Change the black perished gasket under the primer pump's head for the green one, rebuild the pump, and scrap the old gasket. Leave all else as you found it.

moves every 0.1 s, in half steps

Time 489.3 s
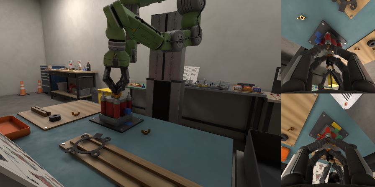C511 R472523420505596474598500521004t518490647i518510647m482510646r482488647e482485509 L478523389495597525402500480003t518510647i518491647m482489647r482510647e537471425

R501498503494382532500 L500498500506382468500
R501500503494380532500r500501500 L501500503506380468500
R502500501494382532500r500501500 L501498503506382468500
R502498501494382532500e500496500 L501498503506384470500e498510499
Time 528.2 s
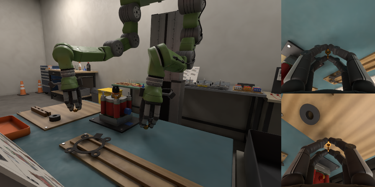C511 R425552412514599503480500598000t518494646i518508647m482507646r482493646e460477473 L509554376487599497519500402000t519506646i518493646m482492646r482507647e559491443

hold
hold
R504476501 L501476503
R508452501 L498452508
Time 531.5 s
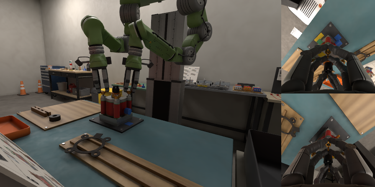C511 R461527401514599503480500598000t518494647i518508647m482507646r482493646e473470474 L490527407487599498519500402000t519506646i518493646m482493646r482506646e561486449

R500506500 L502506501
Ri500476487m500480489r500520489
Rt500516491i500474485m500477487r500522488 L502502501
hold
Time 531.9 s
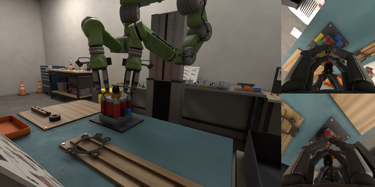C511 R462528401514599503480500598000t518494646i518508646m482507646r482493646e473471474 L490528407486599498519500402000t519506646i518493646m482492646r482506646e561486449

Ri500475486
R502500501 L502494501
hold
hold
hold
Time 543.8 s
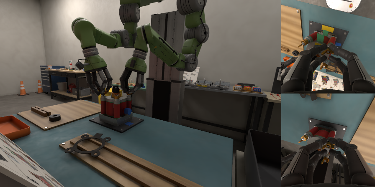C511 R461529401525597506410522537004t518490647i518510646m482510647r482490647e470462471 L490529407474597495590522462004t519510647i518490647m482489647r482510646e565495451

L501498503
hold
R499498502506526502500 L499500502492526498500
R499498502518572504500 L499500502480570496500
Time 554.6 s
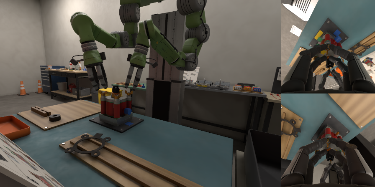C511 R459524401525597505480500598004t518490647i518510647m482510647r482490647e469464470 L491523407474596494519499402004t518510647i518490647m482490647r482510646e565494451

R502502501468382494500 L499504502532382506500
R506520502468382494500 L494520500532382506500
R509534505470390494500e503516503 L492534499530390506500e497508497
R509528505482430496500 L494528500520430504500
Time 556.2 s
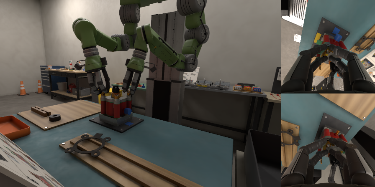C511 R461529401525597505524489596004t518490647i518510647m482510647r482492646e470468471 L489529407475597495475488404004t518510647i518490647m482492646r482510646e565495451

R502502501532618506500r500496502 L502502501468618494500
R499500502532620506500 L504502501468620494500m500497502
R501498503532620506500 L501500503468620494500
R501498503532618506500r500498500 L501500503468618494500
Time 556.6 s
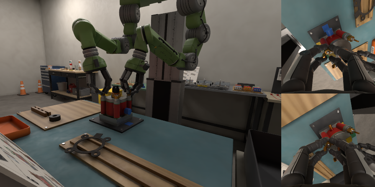C511 R461529401525597505588475540004t518490647i518510647m482510647r482490647e470473471 L489529407475597495412475461004t518510647i518490647m482490647r482510646e566493452

R504500501532618506500 L502500501468618494500
R502498501530618506500r500500499 L502500501468618494500m500499500
R502498501529618507500r500501500 L502498501468618496500
R500496500527602507500r500502500 L502496501472604495500
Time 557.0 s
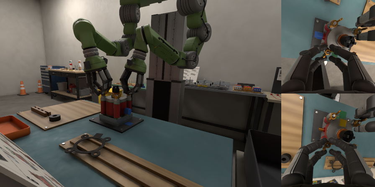C511 R461529401525597505586480454003t518490647i518510647m482510647r482489647e470477471 L490529407475597495414480547004t518510647i518490647m482490647r482510646e566491452

R496478499506522500500i500501500 L506478502494522500500m500499500
R490464497484436497500 L511464504518436504500
R494472500472392495500e497460497 L510470503530392506500m500500499
R499488504468382494500 L503488503532382506500m500501500
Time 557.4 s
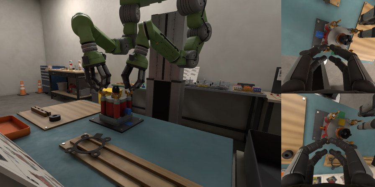C511 R459524401525597505594477476004t518490647i518510647m482510647r482490647e469472470 L491524407474597495406476525004t518510647i518490647m482489647r482510646e566490452

R501498504469380492500 L501498503530382506500m500501500
R501500503470382494500 L501500503530382506500
R500498500468382494500 L499498502532382506500
R502498501468382494500 L499498502532380506500
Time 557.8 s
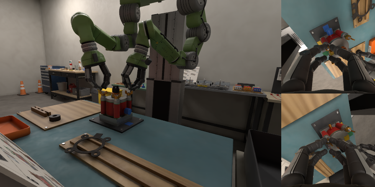C511 R459524401525597505576477561004t518490647i518510647m482510647r482490647e469468470 L491524407474597495423476440004t518510647i518490647m482490647r482510646e566492452

R501498503468382494500 L502500501532382506500
R501498503468382494500 L501500503532382506500
R501498503468382494500 L501500503532382506500
R499498502468382494500 L501500503532382506500
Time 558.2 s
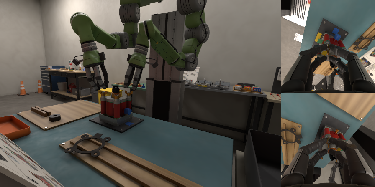C511 R459524401526597505502494600004t518490647i518510647m482510647r482490647e469465470 L491524408474597495498494400004t518510647i518490647m482490647r482510646e565494451

R501500503468382494500e501476498 L500498500530382506500
R501502503468382494500 L499502502532382506500
R508520502468382494500 L496520501532382506500
R510536503470390494500 L492534499530390506500
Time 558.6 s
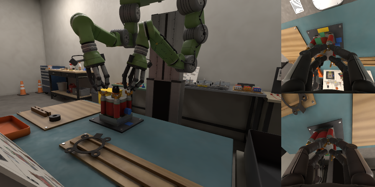C511 R460525401526597505426516565004t518490647i518510647m482510647r482490647e469461470 L491525407474597495574516434004t518510647i518490647m482490647r482510646e564497451

R510528503482428496500 L494528500518428504500
hold
R501500503497496501500
hold
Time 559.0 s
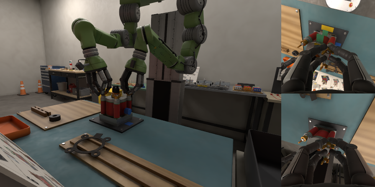C511 R461529401525597505410521537004t518490647i518510647m482510647r482490647e470462471 L490529407475597494590521462004t518510647i518490647m482490647r482510646e564498451

hold
hold
hold
R500498500512548502500 L500500500488548498500
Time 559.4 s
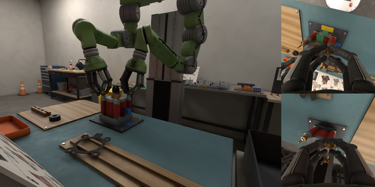C511 R461529401525597505410521537004t518490647i518510647m482510647r482490647e470462471 L490529407475597494590521462004t518510647i518490647m482490647r482510646e564498451

R501498503526596504500 L499500502477594494500
R501498503530616506500 L501498503470616494500
R502498501530618506500r500499500 L501498503468618494500
R500498500532618506500r500498500 L502500501468618494500
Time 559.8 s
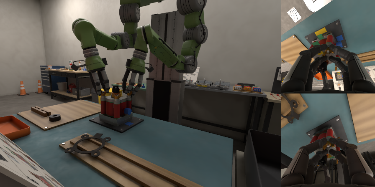C511 R461529401526597505461506592004t518490647i518510647m482510647r482492646e470466471 L489529407474597495538505408004t518510647i518490647m482491647r482510646e565497451

R500500500532618506500r500497500e499510497 L502500501468618494500
R500500500531620508500r500496501 L502502501468618494500
R501500503531618508500r500495502 L503502503468618494500
R501502503532618506500r500494502 L503502503468618494500m500498500
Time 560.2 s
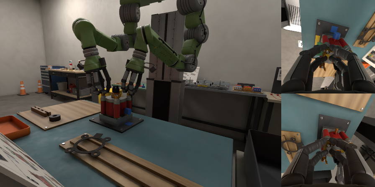C511 R461529401525597505544484588004t518490647i518510647m482510647r482492646e470468471 L489529407474597495455484412004t518510647i518490647m482491646r482510646e565495451

R502502501532618506500 L502500501468618494500
R500500500532618506500r500496501 L502500501468618494500
R502498501532618506500 L502500501468618494500
R502498501530618506500i500499500r500499501 L502500501468618494500m500498501
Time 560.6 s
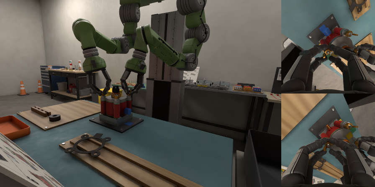C511 R461529401525597505595474519004t518490647i518510647m482510647r482487647e470472471 L489529407475597495405474481004t518510647i518490647m482491646r482510646e565493452

R502498501530618506500r500501500e498510499 L502498501468620494500m500498501e500498500
R500498500532618506500r500503499 L502498501468618496500m500498501
R500494500527604507500 L502496501474602496500
R496476499506524502500 L506480502494524498500
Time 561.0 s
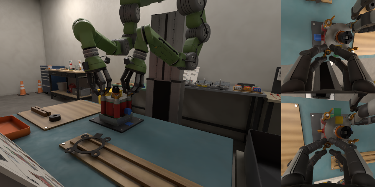C511 R461529401525597505577483439002t518490647i518509646m482510647r482489647e470475471 L490529407475597495423483561004t518510647i518490647m482490647r482510646e566492452

R492462498482436496500i500501500 L510464503516438503500
R494470500471390493500 L509470505527390507500m500501500
R499488504470382494500 L505488504532382506500
R501498503470382494500 L501496503532382506500
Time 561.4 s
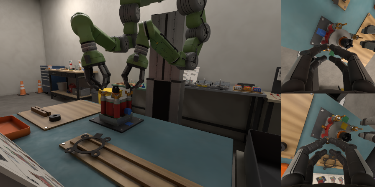C511 R459524401526597505597474498003t518490647i518510646m482510647r482490646e469470470 L491524407474597495403474502004t518510647i518490647m482489647r482510646e566493452

R500500500468382494500 L499498502532382506500
R500500500468382494500e500476500 L500500500532382506500
R501500503468382494500 L502500501532382506500
R501498503468382494500 L501500503530382506500
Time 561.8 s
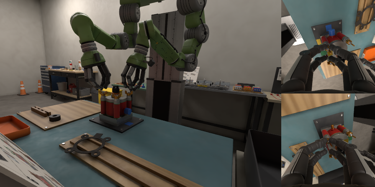C511 R459524401526597505561480577003t518490647i518510646m482510647r482490646e469466470 L491524407474596495439480424004t518510647i518490647m482490647r482510646e565495451

R501498503468382494500 L501500503532382506500
R501498503468382494500 L501500503532382506500
R501498503468382494500 L502500501532382506500
R499498502468382494500 L499498502532382506500
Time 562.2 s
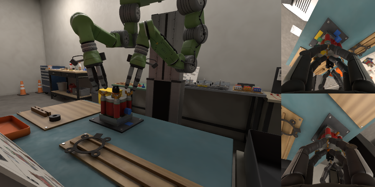C511 R459524401526597505480500598003t518490647i518510646m482510647r482490646e469462470 L491524407474596495520500402004t518510647i518490647m482490647r482510646e564497451

R501502503468382494500 L499502502532382506500
R507520504468382494500 L496520501532382506500
R511534504470390494500 L492536499530390506500
R510528503482430496500 L494528500520430504500
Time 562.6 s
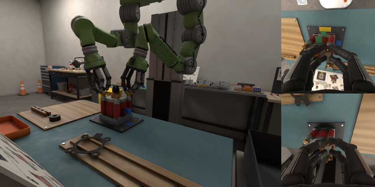C511 R460528401526597505415520548003t518490647i518510646m482510647r482490646e470461471 L490528407474597495585520451004t518510647i518490647m482490647r482510646e564499451

R504510501492474499500
L501498503500496500500
L501498503
hold
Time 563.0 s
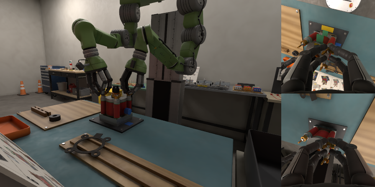C511 R461529401525597505410522537003t518490647i518510646m482510647r482490646e470462471 L490529407474597495590522462004t518510647i518490647m482490647r482510646e564499451

R499498502502508501500 L501500503498508499500
R499498502514548502500 L501498503488548498500
R502498501524590504500 L499498502477592494500
R502500501530614506500 L500500500470614494500
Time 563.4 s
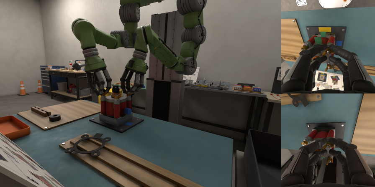C511 R461529401526596505427516566003t518490647i518510646m482510647r482491646e470463471 L489529407475597495572516433004t518510647i518490647m482490647r482510646e564499451

R501500503531618508500 L501500503468618494500
R501500503532618506500r500498501 L501500503468618494500
R500500500532618506500 L502500501468618494500
R500502500532618506500r500496502 L502502501468618494500
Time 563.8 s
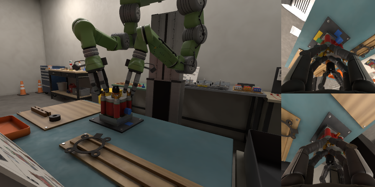C511 R461529401526596505503494600003t518490647i518510646m482510647r482493645e470467471 L489529407474597495496494400004t518510647i518490647m482491646r482510646e564498451

R499502502531618508500 L502502501468618494500
R501502503531618508500r500494503 L502502501468618494500m500498501
R501502503532618506500r500494502 L504500501468618494500m500497501
R501500503532618506500r500496502 L504500501468618494500
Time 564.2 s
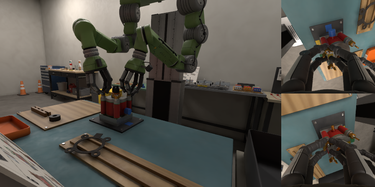C511 R461529401525597505577477559003t518490647i518509646m482510647r482489647e470471471 L489529407475597495423477441004t518510647i518490647m482491647r482510646e565496451

R500498500532618506500 L502500501468618494500
R502498501532618506500 L502500501468618494500
R502500501532618506500r500501499e499510497 L502500501468618494500m500498500
R502500501532618506500i500501501r500502499 L502498501468618494500
